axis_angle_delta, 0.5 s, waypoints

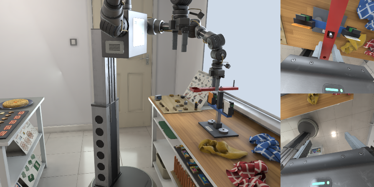R 460 -420 557, 0 0 -100, 48 -88 0, 110. L 619 54 285, 0 0 -100, 48 -88 0, 32. Base. Camera 630 -1441 629, -31 92 -26, 95 32 0

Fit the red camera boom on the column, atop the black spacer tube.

right position: -0.1 0.0 0.0
left position: 0.0 0.1 -0.6; rotation: 0.28 -0.95 0.15 0.1; gripper: 0.0
base: 0.0 0.0 0.0
